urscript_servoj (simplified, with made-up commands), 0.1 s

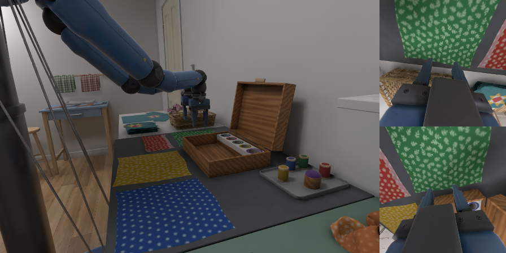R joints -28 46 46 0 -92 -50, 617 68 92, 0 0 -100, 98 -21 0, 48. L joints 2 38 61 0 -99 -104, 652 235 92, 0 -1 -100, -98 21 -1, 50. Torso joints 721. Base. Camera 108 -828 332, 44 87 -24, 89 -46 -4
right: servoj([-0.4862, 0.8079, 0.8012, 0.0011, -1.6059, -0.8708])
right: rq_move(123)
left: servoj([0.0364, 0.6620, 1.0694, 0.0062, -1.7270, -1.8195])
left: rq_move(119)
set_torso([0.721])
set_base([0.000, 0.000, 0.0000])

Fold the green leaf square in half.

right: servoj([-0.4859, 0.8080, 0.8188, 0.0013, -1.6235, -0.8710])
left: servoj([0.0366, 0.6649, 1.0820, 0.0062, -1.7426, -1.8196])
set_torso([0.696])
